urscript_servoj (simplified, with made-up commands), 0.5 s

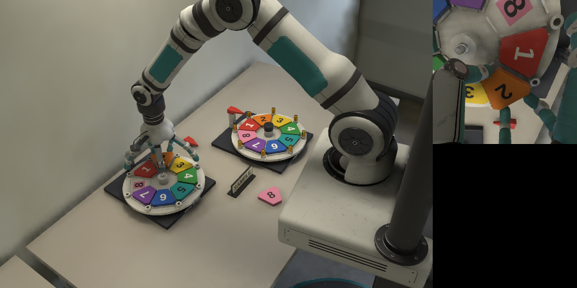R joints 2 43 96 -3 39 58, 632 -31 70, 3 -4 -100, 54 -84 5, 61, tips 0 -40 146, 105 -34 133, 22 30 146, -22 31 146, -103 -33 134. Torso joints 708. Base. Camera -21 733 912, 40 -66 -63, -89 -46 -7
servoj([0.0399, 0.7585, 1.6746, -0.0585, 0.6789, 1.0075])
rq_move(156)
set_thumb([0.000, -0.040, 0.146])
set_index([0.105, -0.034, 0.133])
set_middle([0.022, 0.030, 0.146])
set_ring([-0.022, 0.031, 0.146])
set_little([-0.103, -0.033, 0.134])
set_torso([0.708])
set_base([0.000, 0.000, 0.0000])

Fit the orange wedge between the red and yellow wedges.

servoj([0.0276, 0.7717, 1.6900, -0.0820, 0.6437, 1.0396])
rq_move(181)
set_thumb([0.000, -0.036, 0.145])
set_middle([0.021, 0.028, 0.145])
set_ring([-0.021, 0.028, 0.145])
set_little([-0.104, -0.033, 0.134])
set_base([0.000, 0.000, 0.0001])
